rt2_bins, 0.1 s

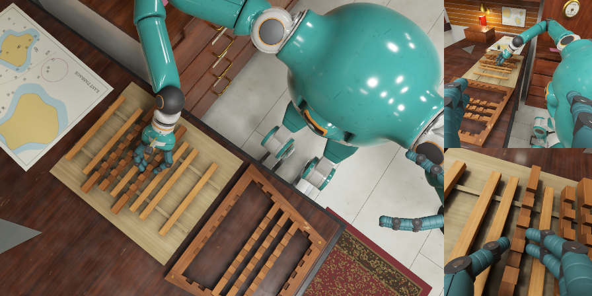R 530 -303 822, 62 8 -78, 32 -93 16, 20, tips 0 -20 145, 12 18 147, -12 18 147. L 267 204 1128, 19 -91 -38, -98 -21 3, 126, tips 0 75 145, 12 -74 147, -12 -74 147. Base. Camera 601 21 1836, -23 -19 -95, -64 77 0

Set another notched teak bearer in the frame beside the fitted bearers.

0 128 128 128 128 128 128 220 128 131 128 128 128 128 128 125 128 128 128 128 128 128 128 0 128 128 128 128 128 128 128 128 128 128 128 128
